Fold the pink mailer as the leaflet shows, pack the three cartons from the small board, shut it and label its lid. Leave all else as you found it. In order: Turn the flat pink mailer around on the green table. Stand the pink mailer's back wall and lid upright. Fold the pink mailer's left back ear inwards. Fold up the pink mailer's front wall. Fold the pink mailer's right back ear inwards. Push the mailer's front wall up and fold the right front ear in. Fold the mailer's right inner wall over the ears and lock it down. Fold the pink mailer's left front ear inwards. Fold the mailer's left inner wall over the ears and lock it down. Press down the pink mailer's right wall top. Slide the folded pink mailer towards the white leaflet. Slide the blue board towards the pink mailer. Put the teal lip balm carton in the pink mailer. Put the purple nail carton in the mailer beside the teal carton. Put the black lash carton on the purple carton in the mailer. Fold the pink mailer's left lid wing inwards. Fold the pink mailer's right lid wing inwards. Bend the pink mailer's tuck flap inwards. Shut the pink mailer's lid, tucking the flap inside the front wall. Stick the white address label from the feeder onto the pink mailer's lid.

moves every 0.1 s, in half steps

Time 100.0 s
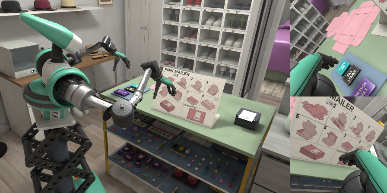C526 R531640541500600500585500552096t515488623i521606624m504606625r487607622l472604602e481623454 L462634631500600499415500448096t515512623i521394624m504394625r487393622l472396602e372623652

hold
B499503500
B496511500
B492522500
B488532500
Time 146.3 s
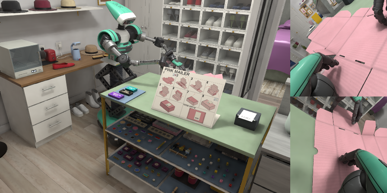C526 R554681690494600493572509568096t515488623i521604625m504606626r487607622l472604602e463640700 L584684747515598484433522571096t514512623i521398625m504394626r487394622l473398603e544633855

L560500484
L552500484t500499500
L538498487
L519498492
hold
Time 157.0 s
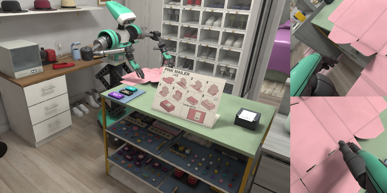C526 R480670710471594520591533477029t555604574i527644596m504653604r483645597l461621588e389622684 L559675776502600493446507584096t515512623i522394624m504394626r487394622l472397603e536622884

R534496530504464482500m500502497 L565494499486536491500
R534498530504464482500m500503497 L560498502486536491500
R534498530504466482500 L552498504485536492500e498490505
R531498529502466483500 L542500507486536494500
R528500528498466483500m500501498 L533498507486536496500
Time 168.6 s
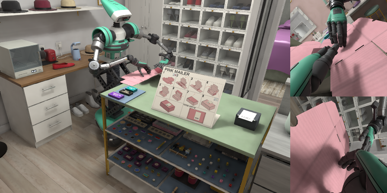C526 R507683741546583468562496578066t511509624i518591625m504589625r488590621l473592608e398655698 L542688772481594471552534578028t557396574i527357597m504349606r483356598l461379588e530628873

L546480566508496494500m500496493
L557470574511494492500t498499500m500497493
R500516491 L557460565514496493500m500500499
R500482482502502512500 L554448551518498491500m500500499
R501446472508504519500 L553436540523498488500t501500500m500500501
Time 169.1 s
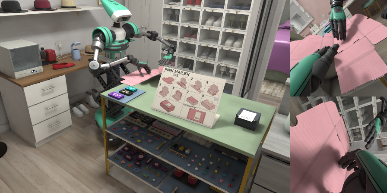C526 R506682739543584469562497578068t513507624i519591625m504589625r488590621l473592608e398655697 L555679789489598481551522583029t556396574i527357597m504347602r483356598l461379588e528620881

R506422469514508518500t502497500i502499500 L545422530526500484500
R505424470516514514500 L539416527524500485500e509466495
R504434469518520513500 L523442517516500492500t499500500l500501500
R505444463520522512500 L508476507
R508454460522524511500 L500500500502500499500
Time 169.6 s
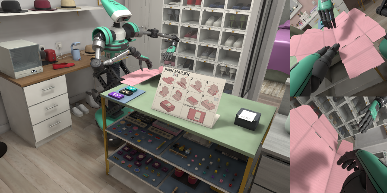C526 R507665731528593477572495569070t515504624i521590625m504589625r488590621l473592608e406649692 L564664795498600497552504585030t558397574i527357597m504346602r483356598l461381590e530614880

R510464459519522510500 Ll499496495
R506480472512514505500 Lt497499500
Lt500499500
Lt501500500
Lt501500500
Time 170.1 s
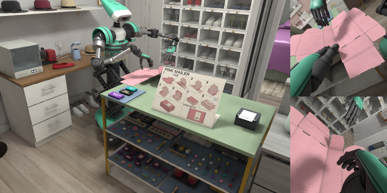C526 R508660726522596483579492560070t515504624i521590625m504589625r488590621l473592608e407648691 L564664795498600497552503585030t556396574i527357597m504346602r483356598l461379588e529614880

R500500500
hold
R499500498 L499500498t499500500
L498500496
R499500498
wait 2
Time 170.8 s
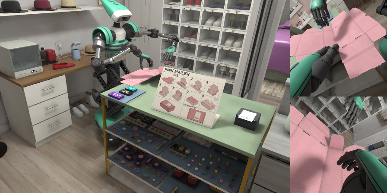C526 R508660725522596483579492560070t515504624i521590625m504589625r488590621l473592608e407647691 L563664794498600497552503585030t555396574i527357597m504346602r483356598l461379588e530614880

hold
Lt504502501i500501501l500500499
Lt524521509i498504503m500503502
Lt530554526i496508507m500507504r502503502l502499499
Lt510586538i495509507m500518506r503509505l505497497
Lt466603533i496510507m500518504r504509505l507496495
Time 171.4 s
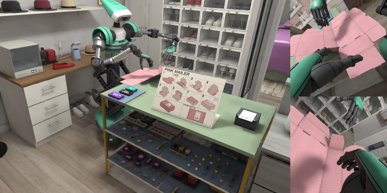C526 R508660725522596483579492560070t515504624i521590625m504589625r488590621l473592608e407647691 L564664794498600497552504585082t581460607i522365604m504360608r485362602l464380589e530614880

Lt434591511m500511501r503509504l506495494
Lt443557494m500505499r502505502
Lt469528488m500503499
Lt489511493
Lt496504496m500501500
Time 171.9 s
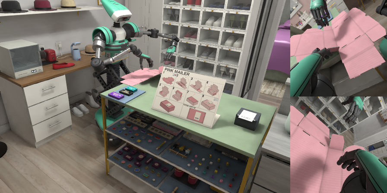C526 R508660725522596483579492560070t515504624i521590625m504589625r488590621l473592608e407647691 L564664794498600497552504585096t518535609i521371607m504370608r487369605l469377586e530614880

Lt497501498
Lt498500499 B496500499
Lt499500499 B486500498
B473500496
R492496506498500501500 B459501493
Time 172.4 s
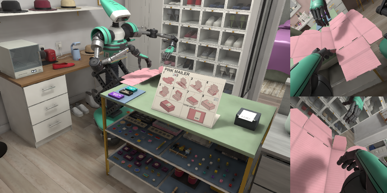C526 R503661728522596483580492560070t515504624i521590625m504589625r488590621l473592608e402647694 L558665797498600497553503585096t515536606i521371607m504370608r487369605l470377586e526614883

B448502491
B440502491
B438501490
B438501490
B443502491
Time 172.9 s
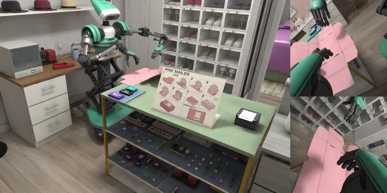C526 R474660745521596482582493557070t515504624i521590625m504589625r488590621l473592608e375647713 L532664812498600497556503583096t515536606i521371607m504370608r487369605l470377586e504614897

R501500497 B452502492
B464501494
B478500497
hold
hold
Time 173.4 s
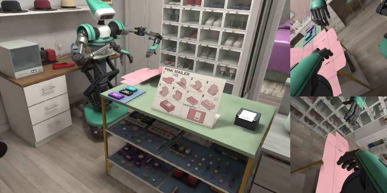C526 R463660752521596481583493556070t515504624i521590625m504589625r488590621l473592608e360647723 L522664818498600497557503582096t515536606i521371607m504370608r487369605l470377586e493614905

hold
hold
hold
hold
hold
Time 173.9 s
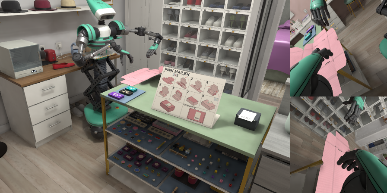C526 R463660752521596482583493556070t515504624i521590625m504589625r488590621l473592608e360647723 L522664818498600497557504582096t515536606i521371607m504370608r487369605l470377586e493614905

hold
R517502489504512503500t500506500i500495500m500495500r500495500l500496501 L508496473498502492500t500496505i500505504m500504504r500506505l502505505
R529502478507526505500t500512500i500490500m500490500r500489500l500490501 L514492445496504484500t500490509i500510509m500510509r500512509l502510510
R537504471508532507500t500514500i500488500m500488500r500488500l500488501 L517490430494504480500t500489510i500512510m500512510r500514510l502512511
R539506470508530507500t500501500i500497500m500497500r500494500l500495500 L518492432493504479500t500490507i500513509m500512509r500513509l500512509
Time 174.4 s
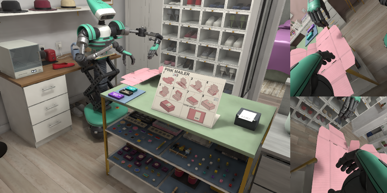C526 R469661748514598483591494540048t515516624i521579625m504578625r488579621l473581610e365648724 L526663807508599494559500581096t515527615i521381616m504380617r487381614l472390598e496616899

R538504473508530507500t500509500i500496500m500499500r500495500l500496500 L518492432493504479500t500493504i500514508m500513508r500512508l500511507
R536502474508532507500t500500501m500498500r500498500l500500499 L516492433493506479500t500495502i500513507m500513507r500512506l500510506
R536502474508532507500t500504500i500495500m500495500r500497500l500497500 L517492434494506480500t500495503i500511506m500513505r500513504l500510505
R538504473508530507500t500501500i500496500l500498500 L517492434493504479500t500494503i500511503m500512502r500512501l500511504
R539506470508530507500t501514498i499493499 L518492432493504479500t500492504i500511501m500511500r500511500l500511503
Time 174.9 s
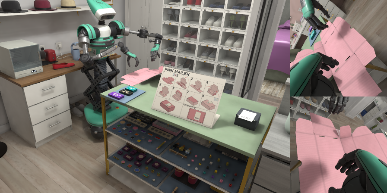C526 R478663741503599489599499514041t515519624i521575625m504575625r488576621l473578609e377649726 L531661789526596489562493578096t515517620i521401626m504399625r487400621l473409608e500617887

R537506471508532507500t500501500i500499500 L518492432493504479500t500491504i500510500m500512500r500512500l500510502e511492451
R537504471508532507500 L517492434493504479500t500489503m500512500r500513500l500511500e509494452
R535502472506530508500 L517492434493504479500t500490502i500508499m500513500r500513500l500512500e506498452
R535504472506530508500 L517492434494506480500t500492501i500511500m500512500r500512500l500511500
R538504473507532505500 L518492432493506479500t500491500i500511500m500512500r500512500l500505500
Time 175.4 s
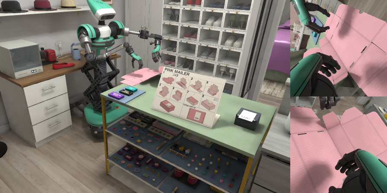C526 R488664734493600498599506486040t515520624i521574625m504575625r488575621l473577609e388647729 L537659772542589482563485576071t515503624i521416626m504418625r488419621l473426609e502617874

R538504473507532505500 L518492432491504480500t500488500i500512500m500512500r500512500l500504500
R533504473507528505500 L516494437492504481500t500488500i500512500m500512500r500510500
R520502483505518504500 L511494460495504487500t500488500i500511500m499505500r500505500
Lt500488500i500505500m499504500r500503500
L500498500499500498500t500488500i500503500m500502500r500501500
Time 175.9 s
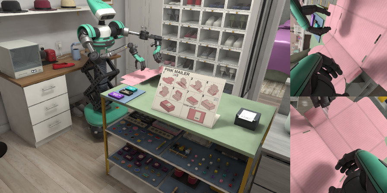C526 R494665730490599504595511470040t515519624i521574625m504575625r488575621l473577609e396644731 L541658761551583478564481575040t515485624i521430626m504430625r488431621l472429609e502617864

Lt500488500
Lt501492499i500506499m500503500
Lt500498500i500501500m500500501
L499498503t500497500i500502500m500501500
L499498503t500499500i500498500m500499500
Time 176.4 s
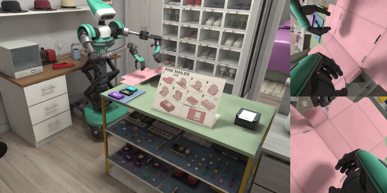C526 R493665730490599503595511470040t515519624i521574625m504575625r488575621l473577609e396644731 L540658761551583478564481575028t515476624i521433625m504433626r488431621l472429609e502617864

hold
hold
R499540498 L496538497
R497578499 L493574495500498500500
R497588499500500500500 L494584497
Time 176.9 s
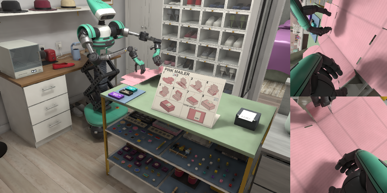C526 R493675730490599503595511470040t515519624i521574625m504575625r488575621l473577609e394647732 L539667760551583478563481575028t515475624i521432625m504432625r488431621l472429609e501620864

R500568500 L497560499e496518497
R498554501 L498534501
R498542501
R496530502
hold
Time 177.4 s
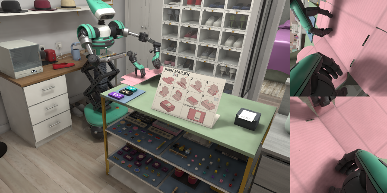C526 R494682729493600503595508470039t515519624i521572624m504574624r488575621l473577609e391651734 L539673761551583478563481575028t515475624i521432625m504432625r488431621l472429609e500623864

Ri500503501m500501501
hold
Ri500504502
Ri500505502
Ri500506502m501503502 L505500497
hold
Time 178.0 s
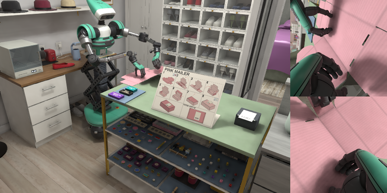C526 R494682729494600503595507470038t515519624i521572625m504573625r488575621l473577609e391651734 L539673761551583478563481575028t515475624i521432625m504432625r488431621l472429609e500623864

Ri501507502
Rm501503502
Ri501508502
hold
Ri500508501m500504501 L504506498t500496500i500504500m500505500r500505500l500505500
R496532502i500509501 L504512498
L503512496i500504500m500505500l500505500
Ri500510501 L503508496t500497500i500504500m500505500r500505500l500505500
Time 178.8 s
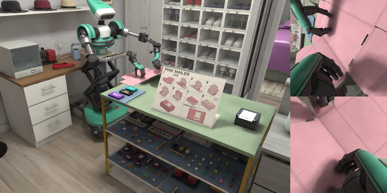C526 R494682729494600502595507469038t515519624i521572625m504574625r488575621l473577609e391651734 L539674761551583478563481575020t515471624i521436625m504437625r488436621l472434609e500623863

Lt500497500i500504500m500505500l500505500
Ri501511501 Lt500497500i500504500m500505500r500505500l500505500
L505502497t500497500i500504500m500506500r500505500l500505500
Rm500504502 Lt500497500i500504500m500505500r500505500l500505500
Ri501512502 Lt500496500i500504500m500506499r500505500l500505500
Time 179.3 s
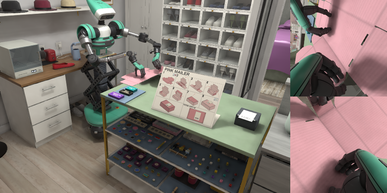C526 R494682729494600502595507470039t515519624i521572625m504574625r488575621l473577609e391651734 L539675761551583478563481575010t515468624i521442625m504444626r488443622l472441609e500623863

R496532502m499505502 Lt500501500i500505500m500501499r500505500l500505500
Li500505500r500505500l500504500
Ri501513501
Lt500493499i500501499m500502500r500503500l501503500
Ri501513501 Lt500489497i500502498m500503499
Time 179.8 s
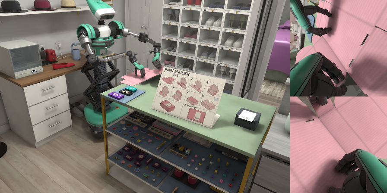C526 R494682730494600502595506470039t515519624i521573625m504574625r488575621l473577609e391651734 L539675761551583478563481575009t515469624i521445626m504445625r487449622l472447609e500623863

Ri501514501 L493506499500502504500
L472512503501504511500t500491498i500503499m500503499
Ri502514501 L462518502499498516500t501493499m501504499
L466520491494486519500t501494499r500502499
Ri502514501 L475520482490476519500
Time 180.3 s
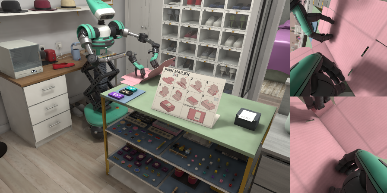C526 R494682730494600502595506470040t515519624i521573625m504575625r488575621l473577609e391651734 L532676761545586477562488577002t515465624i521447624m504448625r487450622l473449609e500625866

Ri502514501 L481520481488470520500t502494498i500502500m500501500l500501500
L484520483485468519500i500501500r501502499
Ri502514501 L487518484485468519500t502493498m499500500
Ri502515501m500503502 L492520484485466519500r501502499
L492522481485466519500t502491498r500501500e497510506
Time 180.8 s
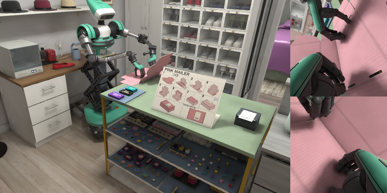C526 R493682730494600502595506470040t515519624i521574625m504575625r488575621l473577609e391651734 L526678756538589476540507591004t513468625i521449624m504449625r488449622l473447610e499628869

L496526484485464519500
L501528486485464519500
L506540490491472516500
Rm499502502 L511552494494484510500r501503499
Ri502514501m499501501 L513554500
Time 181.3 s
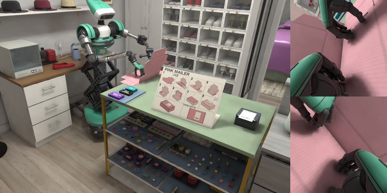C526 R493682730494600502595506470041t515519624i521574625m504576625r488575621l473577609e391651734 L524683753533591475517520596003t514467625i521449624m504449625r487448623l475444611e498632869

L513536500
Rm499501501
Rm499500501
hold
R499510498t500494500i502520500m499506501r500505500l500506500 L510528502t503485495i500504498m501503499r500504498
R499466498t500492500i502523499m500509501r500507500 L504534500t505473489i499510495m501506497r501506497l498506498
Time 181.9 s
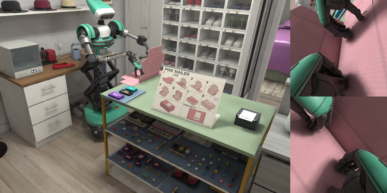C526 R493682730494600502595506470042t515519624i521575626m504576626r488575621l473577609e391651734 L524684753533591475517521596001t513465624i521449624m504448625r488447623l475445611e497633869

R497424490499504503500i502520498m500509500l500506500 L504536498t506465483i499514493m501508496r501507497
R490394481495510491500i499498499m501502499
R473404467493516483500t500499500i498487501m500498499 L499532503i500514493r501506497
R464422449491520478500i498486501
R457456432489522474500m500498500
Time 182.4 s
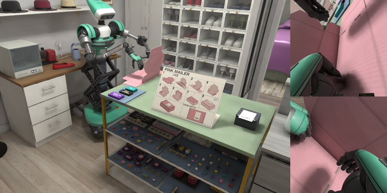C526 R489662725501600499592499462059t515512624i521588625m504583625r488582621l472584610e387647729 L524685753534591475516521596000t510461622i518450624m504449625r487448622l472446610e497633869

R453494421486518473500e412512479
R461522417483516473500
R476534416483514473500
R504536418485516476500
R537536420488522481500
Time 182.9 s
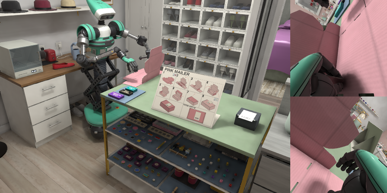C526 R481662702526595483580469449055t515512624i521582626m504582625r488582621l472584610e368651727 L524685753534591475516521596000t510461622i517449623m504449625r487448622l471446610e497634869

R549546443491520487500
R538568482
R512568519503502505500
R487536541513498516500
R476508558517496523500
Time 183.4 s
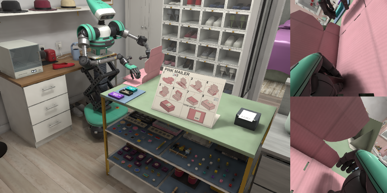C526 R486674700525595481575468443055t515512624i521582626m504582625r488582621l472584610e372656731 L524685753534591475516521596000t510461622i517449623m504449625r487448622l471446610e497634869

R480502578517494523500
R499510589509498513500
R521520586498504496500e514522527
R541524573491510487500e523526535
R556520559489512488500
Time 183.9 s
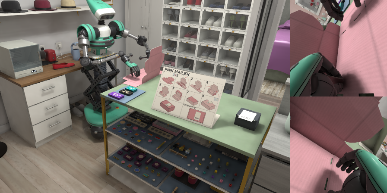C526 R485677719520597485577475441055t515512624i521582626m504582625r488582621l472584610e375659736 L524685753534591475516521596000t510461622i517449623m504449625r487448622l471446610e497634869

R556514538491510491500
R544512515494506494500
R536510490
R534508471
R529506469
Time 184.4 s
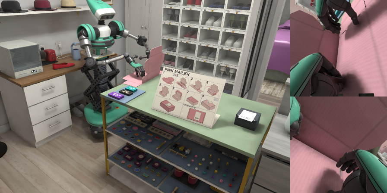C526 R497679723525594478571467438055t515512624i521582626m504582625r488582621l472584610e384660741 L524685753534591475516521596000t510461622i517449623m504449625r487448622l471446610e497634869

hold
R494490501
R467464515
R457436521
R465418514e489488479
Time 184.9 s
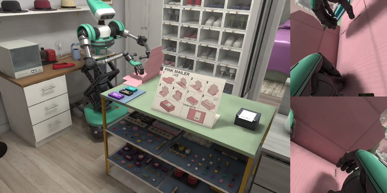C526 R494674723525594478571467438055t515512624i521582626m504582625r488582621l472584610e382660740 L524685753534591475516521596000t510461622i517449624m504449625r487448622l471446610e497634869

R468418521503494505500
R462434543508484511500
R453456565509478513500
R449476579507478510500
R454502588501486502500
